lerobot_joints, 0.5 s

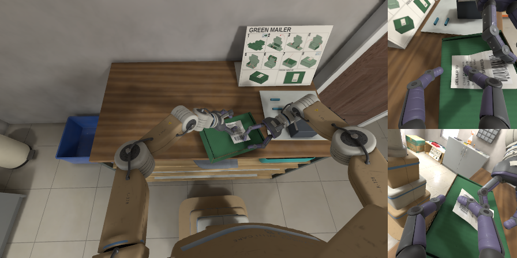R joints 80 13 -115 32 -57 85 80, 420 -108 107, -38 85 -37, 81 50 30, 23, tips 0 -22 147, 0 18 146. L joints 74 10 -83 64 -40 2 147, 527 -57 98, 26 -71 -65, -96 -25 -11, 40, tips 0 30 147, 0 -26 146. Torso joints 490. Base. Camera 168 145 810, 42 -3 -91, -6 -100 0
{"right_j1.pos": 80.2, "right_j2.pos": 13.3, "right_j3.pos": -115.5, "right_j4.pos": 32.1, "right_j5.pos": -56.5, "right_j6.pos": 85.0, "right_j7.pos": 79.7, "right_grip.pos": 18, "right_thumb_x.pos": 0.0, "right_thumb_y.pos": -22.0, "right_thumb_z.pos": 147.0, "right_index_x.pos": 0.0, "right_index_y.pos": 17.8, "right_index_z.pos": 146.4, "left_j1.pos": 74.3, "left_j2.pos": 9.7, "left_j3.pos": -83.0, "left_j4.pos": 63.5, "left_j5.pos": -39.7, "left_j6.pos": 1.8, "left_j7.pos": 147.1, "left_grip.pos": 32, "left_thumb_x.pos": 0.0, "left_thumb_y.pos": 30.3, "left_thumb_z.pos": 146.6, "left_index_x.pos": 0.0, "left_index_y.pos": -26.4, "left_index_z.pos": 146.5, "t1.pos": 489.6, "forward.pos": 0.0, "left.pos": 0.0, "turn_left.pos": 0.0}

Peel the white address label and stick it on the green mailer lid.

{"right_j1.pos": 81.3, "right_j2.pos": 14.0, "right_j3.pos": -116.6, "right_j4.pos": 32.7, "right_j5.pos": -56.3, "right_j6.pos": 86.2, "right_j7.pos": 80.0, "right_grip.pos": 33, "right_thumb_x.pos": 0.0, "right_thumb_y.pos": -30.2, "right_thumb_z.pos": 146.3, "right_index_x.pos": 0.0, "right_index_y.pos": 29.8, "right_index_z.pos": 146.4, "left_j1.pos": 74.5, "left_j2.pos": 9.8, "left_j3.pos": -83.4, "left_j4.pos": 64.5, "left_j5.pos": -40.1, "left_j6.pos": -0.4, "left_j7.pos": 146.9, "left_grip.pos": 34, "left_thumb_x.pos": 0.0, "left_thumb_y.pos": 29.2, "left_thumb_z.pos": 146.4, "left_index_x.pos": 0.0, "left_index_y.pos": -30.4, "left_index_z.pos": 146.5, "t1.pos": 489.0, "forward.pos": 0.2, "left.pos": 0.1, "turn_left.pos": 0.0}
